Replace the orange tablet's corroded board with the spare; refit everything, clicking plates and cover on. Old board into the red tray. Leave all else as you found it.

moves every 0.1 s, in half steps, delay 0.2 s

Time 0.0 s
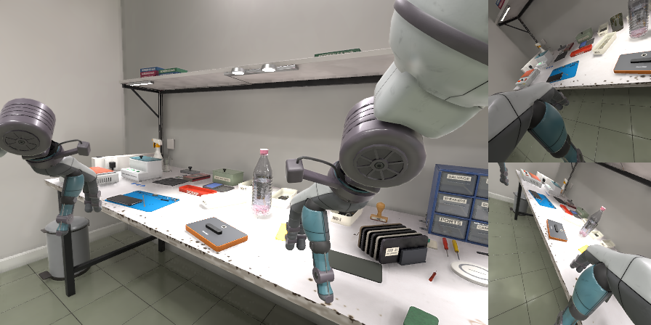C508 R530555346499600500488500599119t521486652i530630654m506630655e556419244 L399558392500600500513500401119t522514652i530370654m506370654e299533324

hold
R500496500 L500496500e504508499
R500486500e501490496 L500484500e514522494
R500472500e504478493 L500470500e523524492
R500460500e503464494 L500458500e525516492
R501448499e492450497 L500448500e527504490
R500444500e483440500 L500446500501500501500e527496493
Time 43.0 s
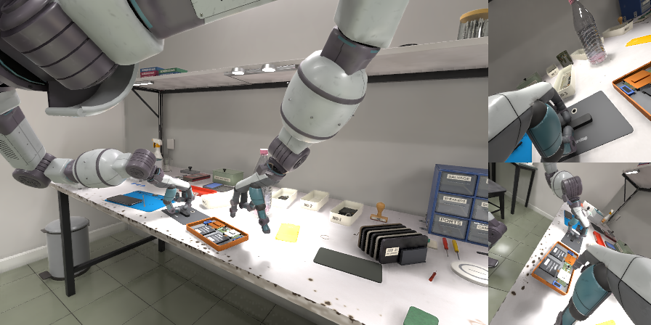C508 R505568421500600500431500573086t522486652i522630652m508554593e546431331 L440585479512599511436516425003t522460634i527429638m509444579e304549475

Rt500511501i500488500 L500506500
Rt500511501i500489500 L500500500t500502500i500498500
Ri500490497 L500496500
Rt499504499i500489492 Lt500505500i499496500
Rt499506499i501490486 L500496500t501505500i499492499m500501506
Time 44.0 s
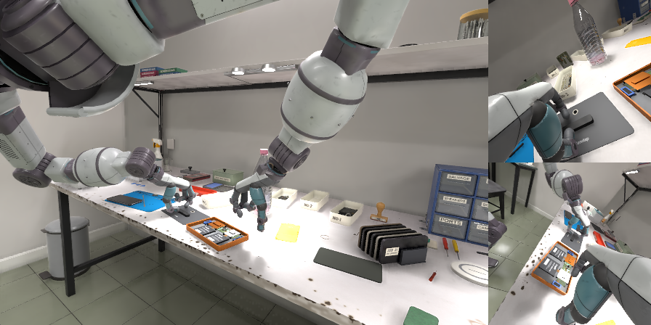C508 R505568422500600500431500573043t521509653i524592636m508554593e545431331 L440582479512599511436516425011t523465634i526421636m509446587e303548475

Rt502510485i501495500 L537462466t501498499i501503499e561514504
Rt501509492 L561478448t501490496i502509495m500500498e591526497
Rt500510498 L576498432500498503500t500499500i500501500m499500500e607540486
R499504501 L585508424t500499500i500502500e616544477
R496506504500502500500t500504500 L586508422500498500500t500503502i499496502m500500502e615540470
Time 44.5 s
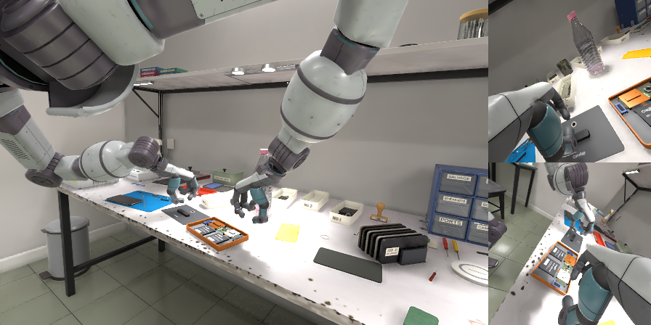C508 R505568422500600500431500573022t524526634i526582636m508554593e545431332 L447573473512599510436516425004t524460632i527425634m509446592e314549478

R489510508501504501500t500502500 L586508425t500501501e612534467
R483514514501504501500t500502500 L581510428500498500500e606528465
R480516514501504501500t500502499i500496499m500500499 L569518436500498500500e588524463
R480516514501504501500t500500499i500499500m501500500 L557524449e564520467
R480516514501506501500t500501500m501500500 L533528470e530514476
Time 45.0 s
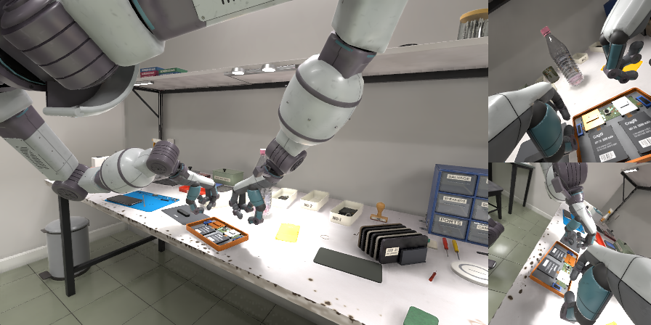C508 R503570423499600500433500574014t524534634i526581635m508554593e546432335 L469576454511599511437515424003t524459633i527425635m509446593e344559470

R480518514501506501500i500502500m500500501 L511526489e504508487
R480518514503504500500 L500516500
R482520513501504501500
R486522511501504501500
R490526507
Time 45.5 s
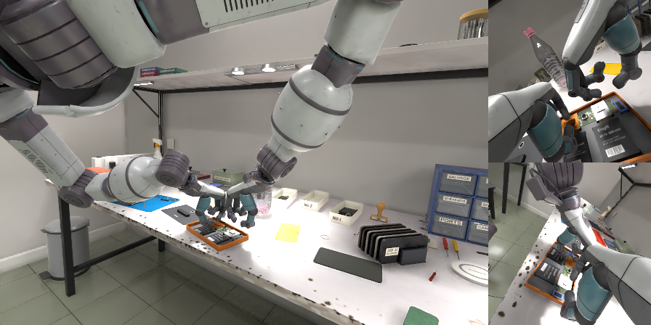C508 R498575427499600501436499577012t524535633i526581635m509554593e547434343 L477582447511599511438515423003t524459633i527425635m509446593e352562465

R494522503
R499512501
R500506500
hold
hold
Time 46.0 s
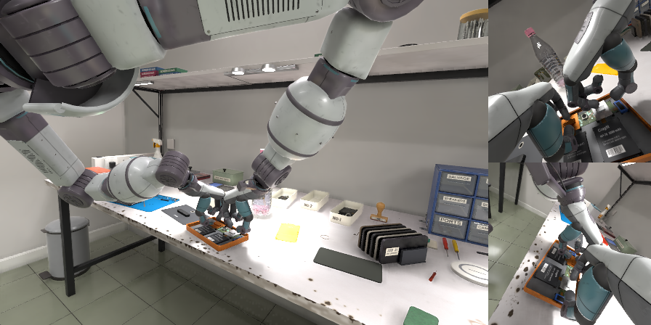C508 R496580429498600501437498578012t524536633i526581635m509554593e549438347 L477582447511599511438515423003t524459633i527425635m509446593e352562465

hold
hold
hold
R500498500
hold
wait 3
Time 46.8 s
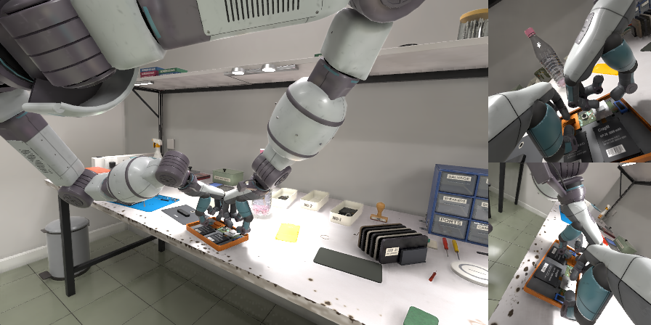C508 R496580429498600502437498578012t524536633i526581635m509554593e549439347 L477582447511599511438515423003t524459633i527425635m509446593e352562465

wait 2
R497504506 L499504507500498500500
R494510511 L500506514
R493514518 L499508521500498500500
R492516520 L499508524
R490516518 L497510520500498500500
R492516514 L499510513
R497514508 L499510504
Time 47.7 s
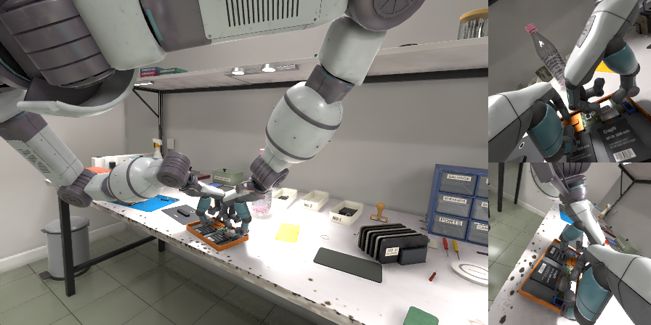C508 R494583432498600501437498578012t524536633i526581635m509554593e549440352 L476583451511599511439515423003t524459633i527425635m509446593e350562466

R500514503 L500510500
R500514500
R500516500
R503518500501502501500 Lt500499501i500501500
Rt500499501 Lt500496501i500504501
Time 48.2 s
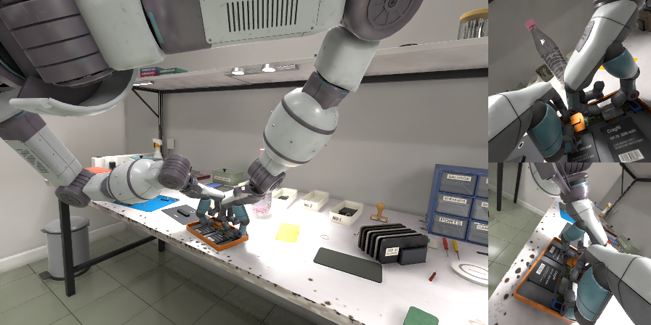C508 R493585434499600501437498578012t524536633i526581635m509554593e549443356 L476585452511599511439515422002t524458632i527425635m509446593e349562466

hold
Li501505500
R500516500t500499502i499501501 Lt500497500i500501499
Li500500499
Lt501496498i501507497m500500498
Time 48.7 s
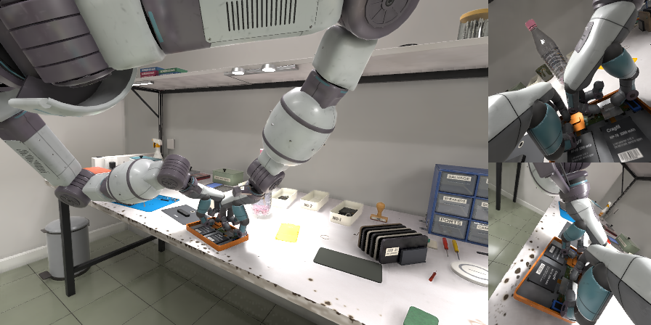C508 R493585434499600501438499578011t524536632i526581634m509554593e549442357 L476585452511599511439515422000t524454633i527427636m509446593e349562465

Ri499501502 L503504503t502490495i503514493m500501496
Rt501499503 Lt503485491i504519489
Lm500500496
Lt502483491m500500496
Ri499502501 Lm500500496
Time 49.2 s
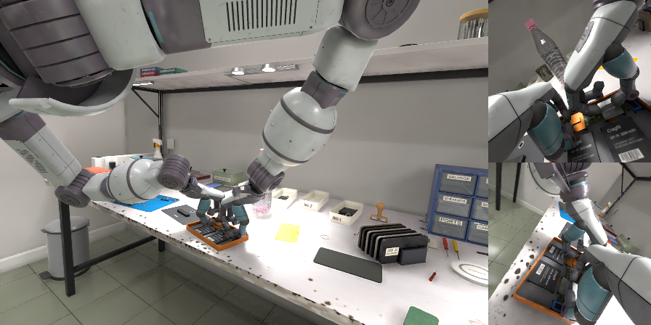C508 R493585434499600501438498578011t524535633i526580635m509554593e549442357 L476585452511599511439515422000t524454633i527428636m509447590e349562466

Lm500500496
hold
R503512500t502498503i499502501 L501508501m500500496
R503508500t501500502i500499501 L501512501
R501504499t501500500i500498499m500500499 L501516501m500500496e497498503
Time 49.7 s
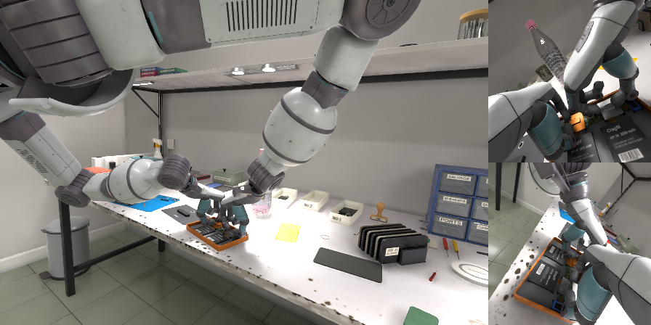C508 R493585434499600501438498578011t524536633i526580635m509554593e549442356 L476585452511599511439516422000t524454633i527428636m509446584e349562466

R500500497t500502499i501496498m500500498 L501520501
R501498496t500503499i501496498m500500497 L501524501
R501498496m500500497 L501526501m500498499
R503502497t500503499i500498499m500500497 L501528501
R503508500t500498501i500501501m500500502
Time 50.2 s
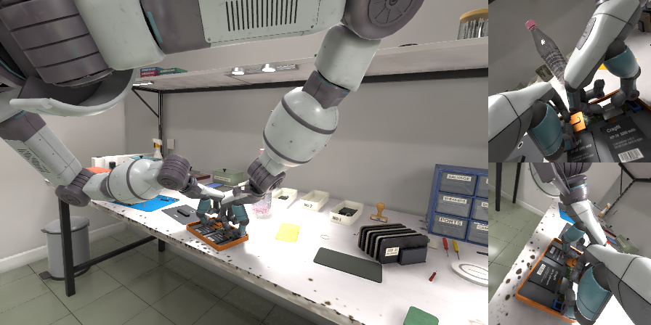C508 R493584433498600502438498578007t524538632i527577634m509554591e549443354 L476585452512599511439516422000t524455632i527428636m509446580e349562466

Rt500501500i500499500
Rt500499501i500502501
hold
Rt500501501i500500501m500500501
Rt500505501i500496501
hold
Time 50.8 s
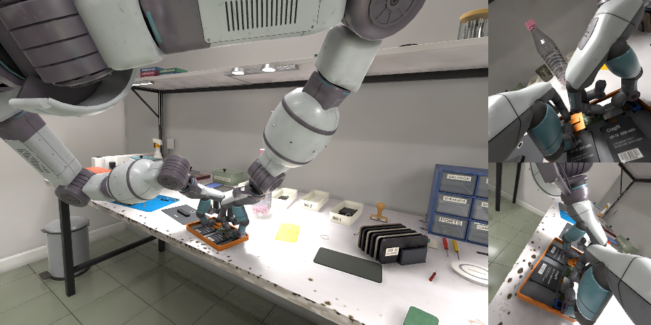C508 R493585433498600502438497578006t524539633i527578635m509554592e549443354 L476585452512599511439516422000t524454632i527428636m509444579e349562466

Rt499500500i500495500
Rt500503498i500497498m500500499
Rm500500498
Rt501505498i501496498m500500497
Rm500500497
Rm500500497
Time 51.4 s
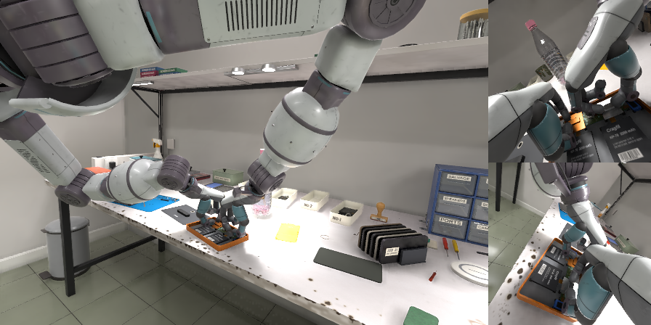C508 R493585433498600502438497578005t524540633i526576635m509554591e549443353 L476585452512599511439516422000t524454632i527428636m509444579e349562466

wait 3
R501502501
R501500501
R501498501
R501494501t501506498i501495498m500500499
R503492503
R503492503t501507497i501493497m500500498
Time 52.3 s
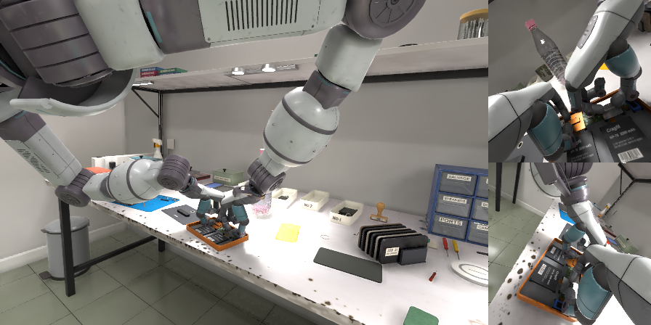C508 R493584433498600502438497578004t524540634i527576636m509554588e549443353 L476585452512599511439516422000t524454632i527428636m509444579e349562466

Rt501508496
R501498501t500505498i500496499
Rt500504499i501496499m500500499
R503500503t499497503i500501503m500500507
R503500503t499500503i500498503
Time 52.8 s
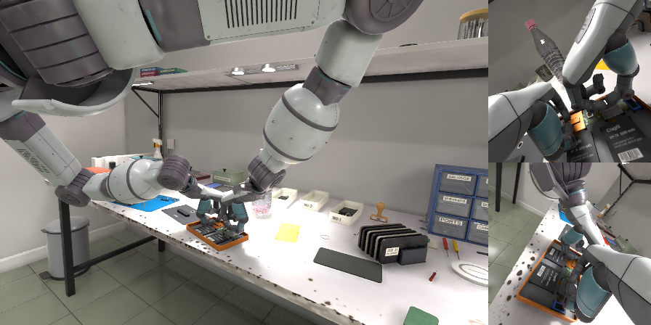C508 R493583433498600502438497578000t525548630i528568633m509554586e549441353 L476585452512599511439516422000t524454632i527428636m509444579e349562466

Rt499501502
Rt500504501i500497500
Rt500502499i500497498 L503502503500500500500
Rt501509495i502490494m500500497
Rt502515491i503485490m500499496
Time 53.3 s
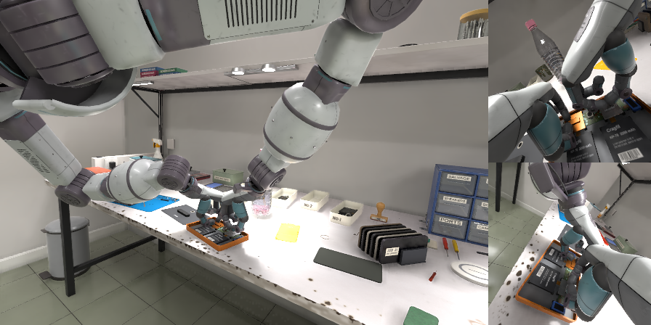C508 R493582433498600502438497578000t524549633i528567636m509554593e549441353 L476585452512599511439516422000t524454632i527428636m509444579e349562466

Rt503516491i504484490
Rm500500496 L499504499
Rt502515491i503485490m500500496
Rt502511493i503489493m500500496
Rt501507496i502493496m500500496
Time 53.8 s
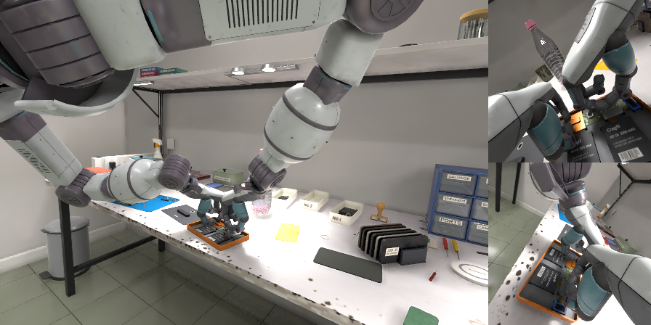C508 R493582433498600502438497578000t524550633i528565635m509554588e549441353 L476585452512599511439516422000t524454633i527428636m509444579e349562466

Rt500502498i501497498m500500496
Rt500499499i501500499m500500496
Ri500501500m500501497
R500498500t500498500i500502500m500500499
R500494497t500493501i499508501m500500505
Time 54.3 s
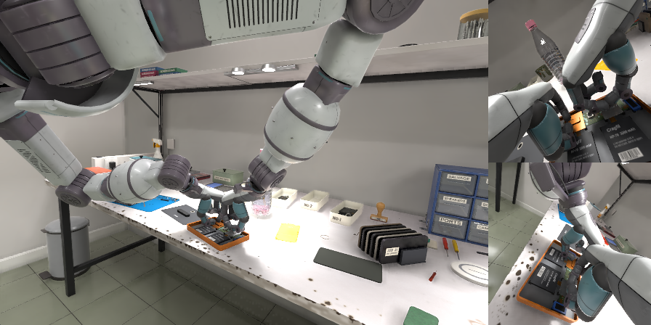C508 R493582433498600502438497578000t524549632i528565635m509554582e549441353 L476585452512599511439516422000t524454633i527428636m509444579e349562466

R501494493t500487502i498515500m500500508
R501494487t500487501i498515500m500500508
R503494486m500501508
R503494486i499503500
R504496484t500499500
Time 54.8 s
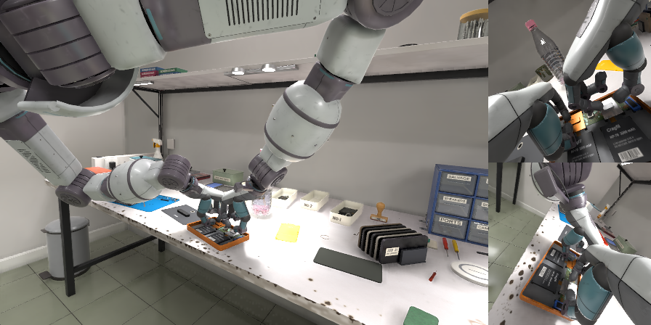C508 R494581431498600502438497578011t524536633i527581635m509554589e549440351 L476585452512599511439516422000t524454633i527428636m509444579e349562466

R503496486
R501498490t500501500
Ri500499500
hold
hold
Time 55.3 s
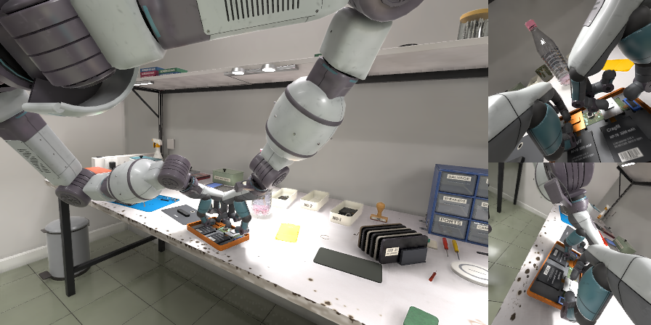C508 R494580428498600502438497578013t524534633i526582635m509555593e549438347 L476585452512599511439516422000t524454633i527428636m509444579e349562466

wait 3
R501502507501498501500 L499508499
R500506514504498504500 L499512499
R501510518507498507500 L500516500
R503512523507498507500 L500520500
R504514518506498506500 L499524499
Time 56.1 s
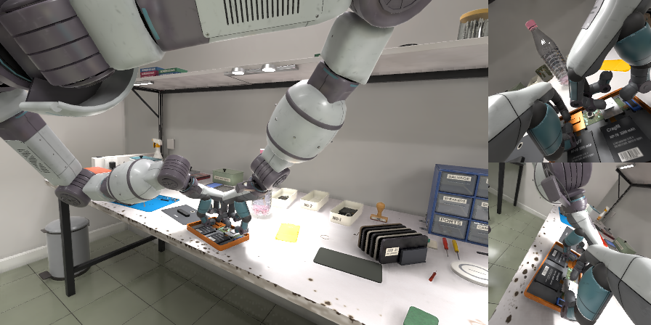C508 R494581430496600504437495578013t524535633i526581635m509555593e549441346 L476585452512599511439516422000t524454632i527428636m509444579e349562466

R503516511504500504500 L500526500
R501516504 L500526500
R501514501
R503508503 L500526500
hold
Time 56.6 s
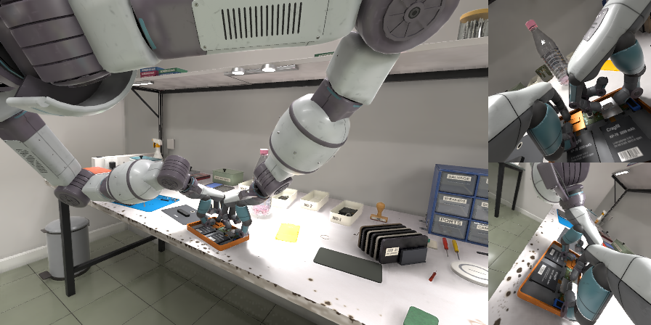C508 R494584433493599507437490577013t524535633i526581635m509555593e551451341 L476585452512599511439516423000t524454632i527427636m509444579e348562466

Rt500503500i500497500
Rt500501499i500498499m500500499
Rt501507497i501493497m500500497
Rt502514495i502488495m500499496
Rt502517493i503485493m500499496
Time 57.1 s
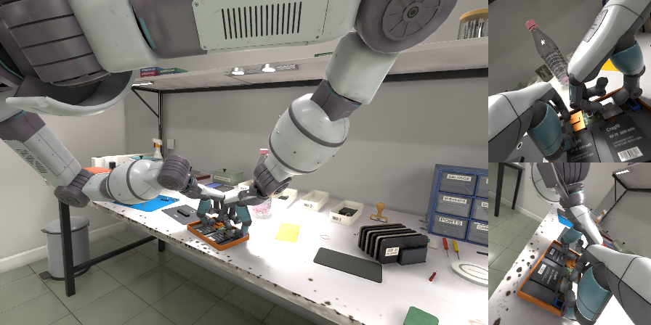C508 R494584433493600507437490577011t524536633i526579635m509555593e551451342 L476585452512599511439516422000t524454632i527427636m509444579e348562466

Rt502513495i502489495m500500496
Rt499491504i498509505m500500503
R501500501m500500503
hold
R501502501m500501502
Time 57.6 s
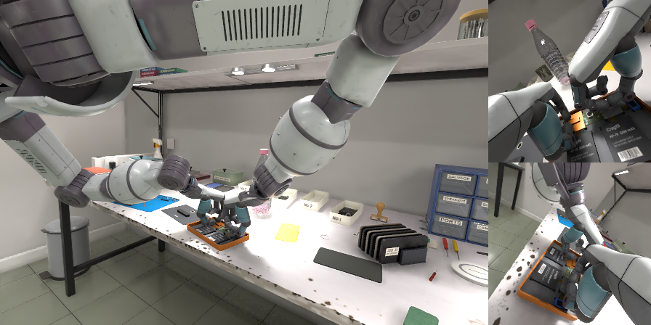C508 R494584433493599508437489577000t525546630i528571632m509554590e551452341 L476585452512599511439516423000t524454632i527427636m509444579e348562466

R501506501t500497501
R503508500t500498501i500501500
R504510501t500498502
Rt500497502
Rt500503501i501496500
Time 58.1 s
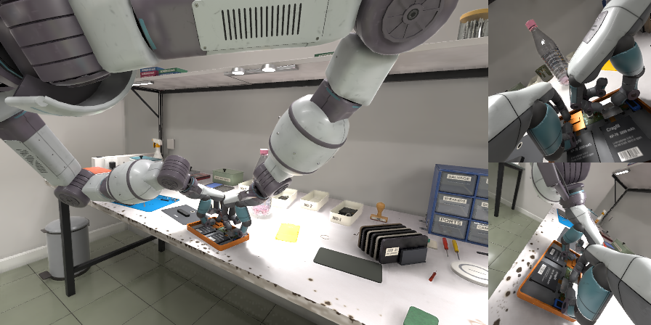C508 R494584433493599507437490577006t524540632i526578635m509555593e551451342 L476585452512599511439516423000t524454632i527427636m509444579e348562466

Rt500505500i501495500
hold
R503508500t500502499i500497499
Rt500508496i501490495m500499497
Rt502515492i503484491m500499496
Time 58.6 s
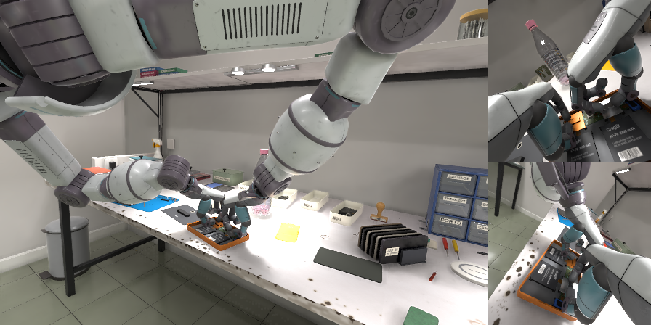C508 R494584433493600507437490577004t525541634i527577636m509555593e551451343 L476585452512599511439516423000t524454632i527427636m509444579e349562466

Rt502517491i503482490
Rt502518491m500500496
Rm500500496
Rm500500496
Rm500500496
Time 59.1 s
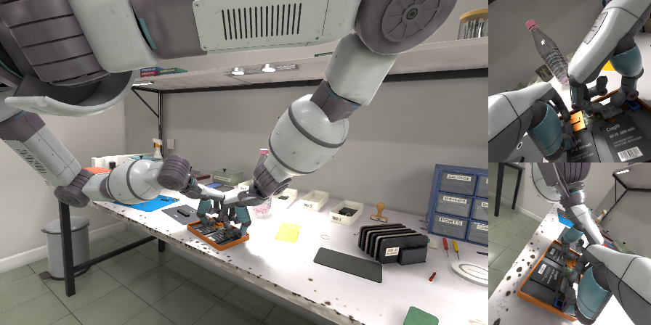C508 R494584433493600507437490577004t524541633i526577636m509554588e551451342 L476585452512599511439516422000t524454632i527427636m509444579e349562466

hold
Rm500500496
hold
R504504501
Rm500501498
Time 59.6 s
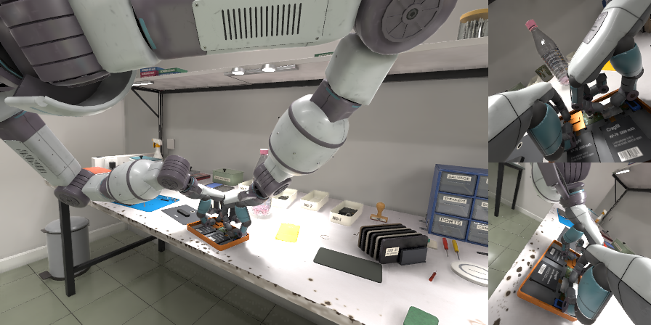C508 R494584433493600507437490577004t524541633i526577636m509554582e551451342 L476585452512599511439516422000t524454632i527427636m509444579e349562466

R504502501
R504500501
R503498503
R503496503
hold
R503494500
R503498500
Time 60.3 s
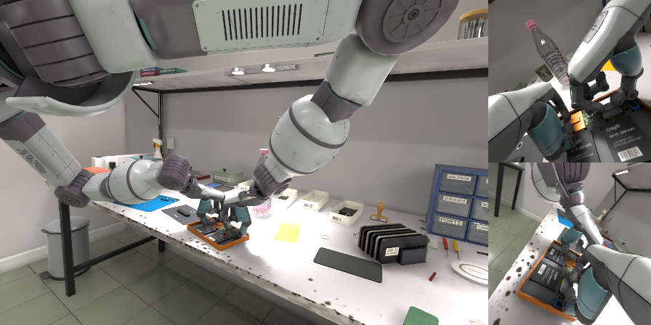C508 R494584433493599507437490577004t524542634i526577636m509555579e551451341 L476585452512599511439516422000t524454632i527427636m509444579e349562466

R501498501
hold
R501500501
R501500501
R501498501
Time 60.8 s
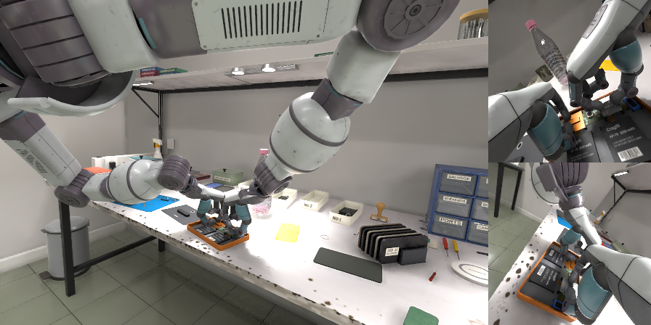C508 R494583433493599508437489577004t524542634i526577636m509555579e551451341 L476585452512599511439516422000t524454632i527427636m509444579e348562466

hold
R503500503
R503500503
hold
R501500501
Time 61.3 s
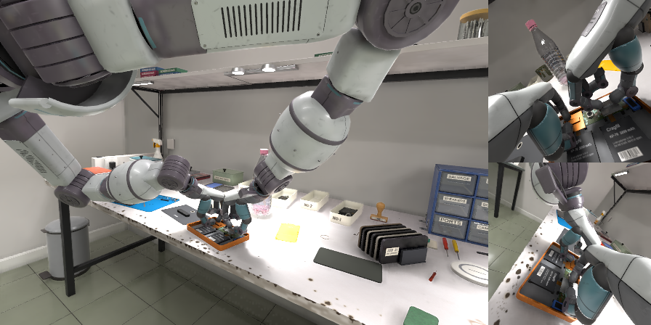C508 R494582433493599508437489577004t524542634i526577636m509555579e551450340 L476585452512599511439516422000t524454632i527427636m509444579e348562466

hold
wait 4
R504504501
hold
R503504503
hold
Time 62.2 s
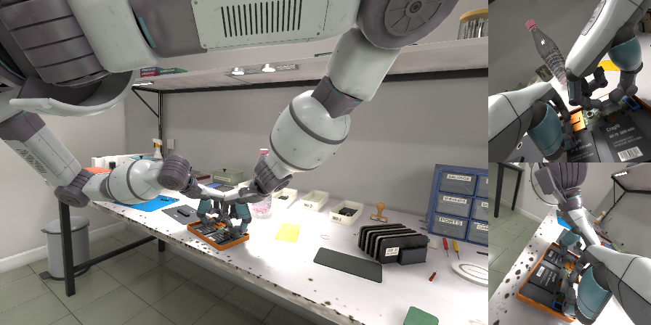C508 R494582433493599508437489577004t524542634i526577636m509555579e551450340 L476585452512599511439516422000t524454632i527427636m509444579e349562466

hold
R501496501 L500524500
R504488499 L499520499
R513482490 L499516499
R527480476 L499514499
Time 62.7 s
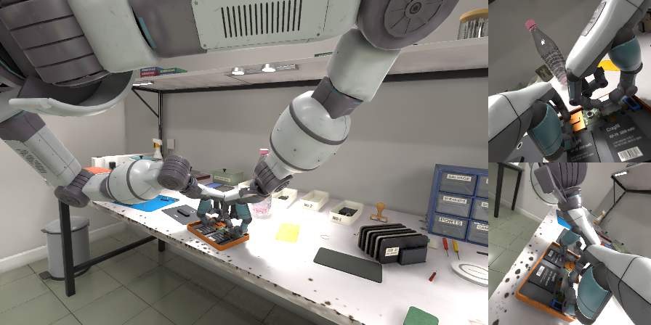C508 R494582433493599508437489577004t524542634i526577636m509555579e551450340 L476585452512599511439516422000t524454632i527427636m509444579e349562466

R545486460 L499512499
R558494445499502499500 L499508499500498503500
R559502441 Le503498503
R557502443e486498432
R557502446497502500500i504481489m500501499e486486449
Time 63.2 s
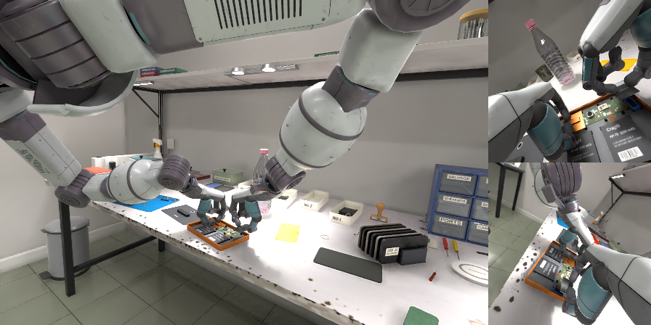C508 R502578425493599508437489577004t524542634i526577636m509555579e549448326 L476585452511599511439516422000t524454632i527427636m509444579e349562465

R558500445e486472466
R559504441497502500500e486466472
R557514446499502499500e489480475
R547530453e494506480
R530540470e501522490
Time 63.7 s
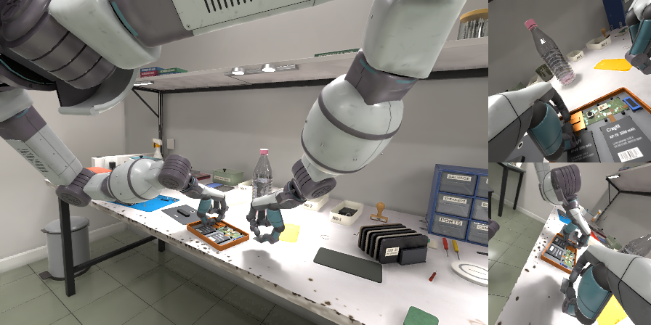C508 R517578411493599508439489578004t524541634i527577636m509556578e545445312 L476585452511599511439515422000t524454632i527427636m509444579e349562466

R513538487
R503530497
R503522500t502516492i503483490
R501512501t501507497i501492496
R500508500500502500500t500500501i500499500
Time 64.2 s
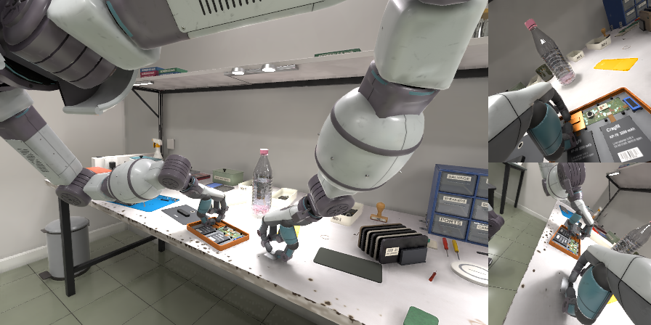C508 R524586404493599508439490579004t524541634i527577636m509556578e545450309 L476585452511599511439515422000t524454632i527427636m509444579e349562466

Rt500499500i500501500
Rt500499500
Rt500498500i500502500
Rt500496501i500503500
Rt501494501i500505500
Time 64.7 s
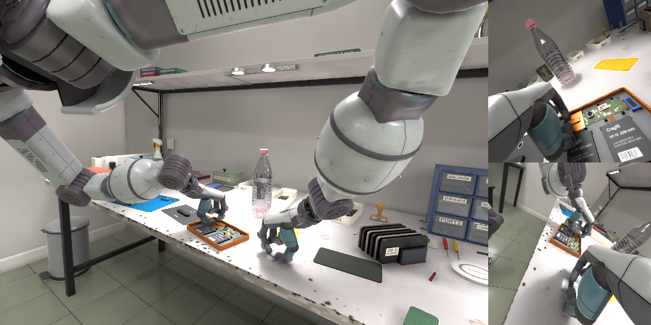C508 R524587404493599508440490579005t524541632i526578636m509556578e545451308 L476585452511599511439515422000t524454632i527427636m509444579e349562466

Rt501493502i500505501
Rt500493502i499504500
Rt500494502i499503500
Ri499500499m500499503
Rt500500501i500496498m500498514
Rt501507498i502490496m500498511
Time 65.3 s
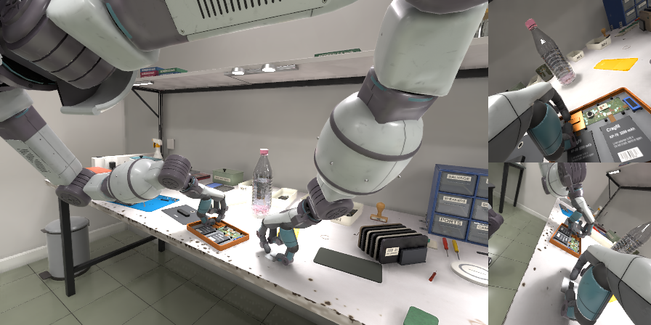C508 R524587405493599508440490579013t524536632i526583636m509556578e545452309 L476585452511599511439515422000t524454632i527427636m509444579e349562466

Rt502513495i503485494m500500504
Rt502515494i503486494m500500496
Rt501510496i501490496
Rt501507498i501493498m500500496
Rt500504499i500495498m500500496
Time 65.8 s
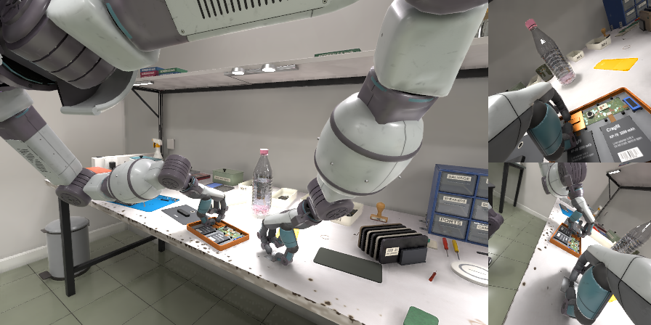C508 R524587404493599508440490579005t525540631i527577633m509554587e545452308 L476585452511599511439515422000t524454632i527427636m509444579e349562466

R501496501t500502500i500497499m500500496
R501490501t500499500i500499499m500500496
R501476501t500499500i500501500m500501498
R499464501t500501500i500499500
R483460520t500499501i500502501m500501502
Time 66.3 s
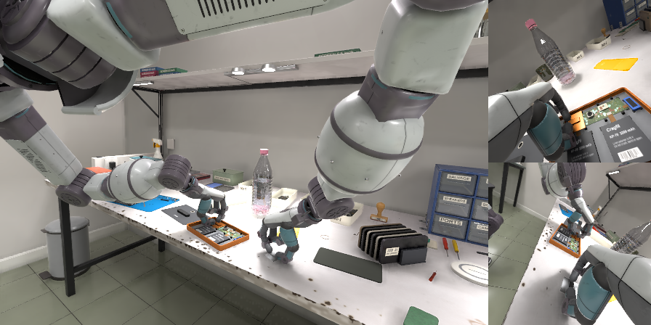C508 R524586405493599508440490579005t524540632i527577634m509554581e545451309 L476585452511599511439515422000t524454632i527428636m509444579e349562466

R460466542t500500501i500501501m499500513
R446480557t500503501i500498501e510496535
R446492559t500505501i500496501
R448500558m500500503
R446500559t500504500i501495500
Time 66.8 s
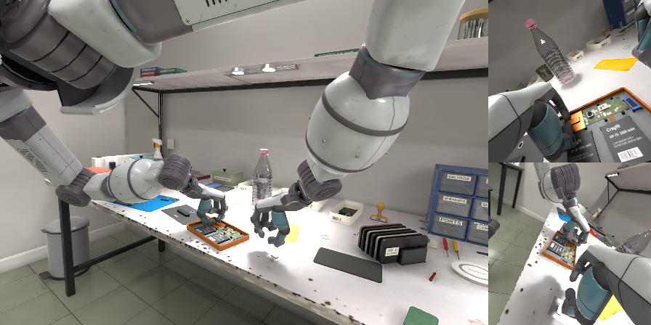C508 R517578411493600507440490579005t524540633i527578635m508554590e545444314 L476585452511599511439515422000t524454632i527427636m509444579e349562466

R443500562i501495500
R441502565501502501500t500503500i501495500
R436504569t500503500i500495500
R442514561t500504500i500495500
R463528540t500504500
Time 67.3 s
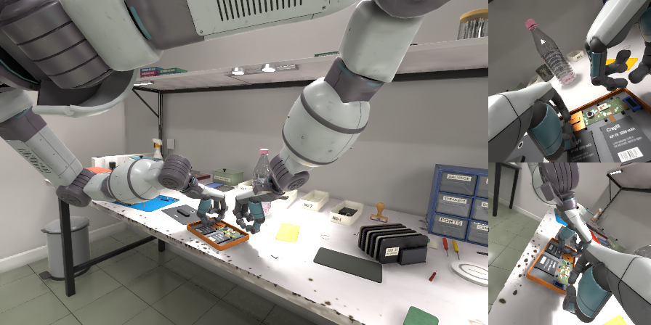C508 R503578427493600507440491579000t524546633i528570635m508554593e549443333 L476585452511599511439515422000t524454632i527427636m509444579e349562466

R486538517t500500499i500499499
R499532504t500503498i501496498m500500497
R503522500t500502499i500497499m500499496
R503516500t501505498i501495498
R503516500t500502499i500498499m500500496
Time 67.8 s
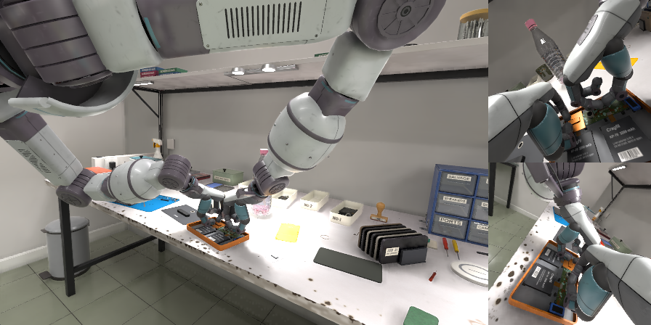C508 R494584436493600507440490580000t524549633i528566635m508554592e551449346 L476585452511599511439515422000t524454632i527427636m509444579e349562466

R503520500t501506497i501494497
R503522500t502512494i502489494m500500497
R503522500t503517492i503485492m500500496
hold
Rm500500496
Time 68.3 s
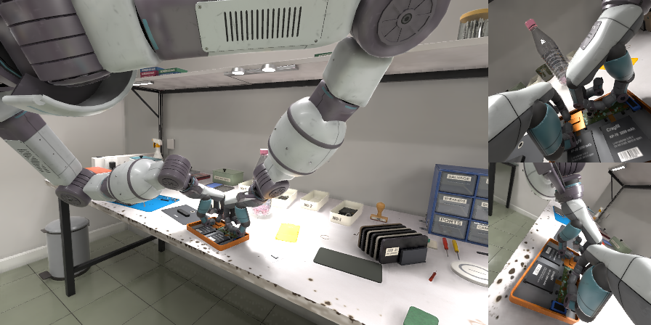C508 R494586436493599508440490580000t524549631i529565633m508554587e551451346 L476585452511599511439516422000t524454632i527427636m509444579e349562466

Rm500500496
hold
Rm500501498 L501506499
Rm500502498 L500504500
L500502500
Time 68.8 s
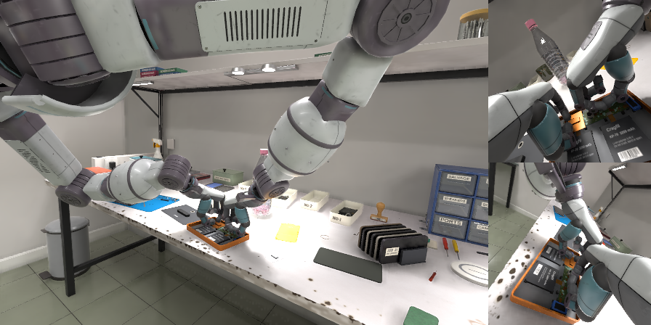C508 R494586436493599507440490580000t523550631i529563633m508554580e551451346 L476585452511599511439516422000t524454632i527427636m509444579e349562466

L500500500
L500496500
L500494500
L501494499
L501494499
L501492499
hold
